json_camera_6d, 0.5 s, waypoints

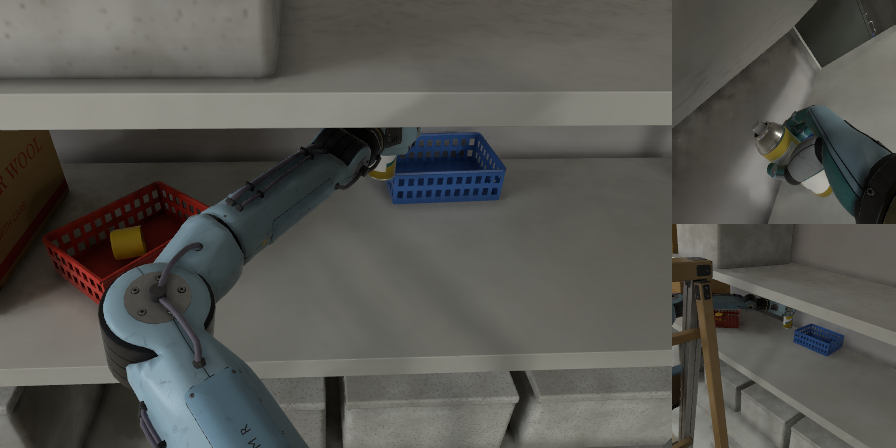R 97 -210 957, -10 -42 90, 99 -6 8, 50, tips 15 14 124, 21 78 125, 4 79 126, -13 79 121, -27 74 109. Camera 617, 1 -81 -59
{"arm": {"position": [0.097, -0.210, 0.957], "rotation": [-0.020, -0.906, -0.422, 0.995, -0.061, 0.083], "gripper": 0.050, "thumb": [0.015, 0.014, 0.124], "index": [0.021, 0.078, 0.125], "middle": [0.004, 0.079, 0.126], "ring": [-0.013, 0.079, 0.121], "little": [-0.027, 0.074, 0.109]}}

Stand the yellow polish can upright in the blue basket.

{"arm": {"position": [0.220, -0.285, 1.056], "rotation": [-0.045, -0.901, -0.431, 0.970, -0.143, 0.197], "gripper": 0.035, "thumb": [0.017, 0.045, 0.117], "index": [0.021, 0.061, 0.122], "middle": [0.004, 0.067, 0.123], "ring": [-0.013, 0.075, 0.121], "little": [-0.027, 0.073, 0.109]}}
